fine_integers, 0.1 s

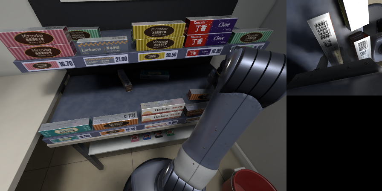R 410 -289 39, 4 17 -98, -99 16 -1, 39. Base. Head -10 46. Camera 20 138 493, 69 -12 -72, -17 -99 0
40981,-28907,3892,-19422,22872,1604,3910,0,0,0,-1705,7992

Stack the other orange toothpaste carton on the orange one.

40389,-25628,6012,-20129,22186,1055,101,2,5,0,-1701,7992
